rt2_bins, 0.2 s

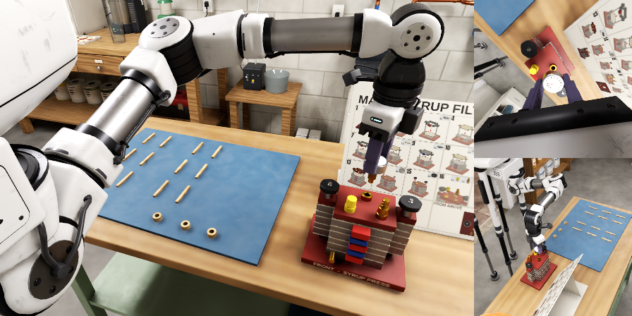R 646 -371 236, 1 0 -100, 93 -37 1, 39. Base. Camera 130 -317 567, 76 32 -57, 37 -93 -3

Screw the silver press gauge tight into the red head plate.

0 128 128 116 128 128 128 196 128 128 128
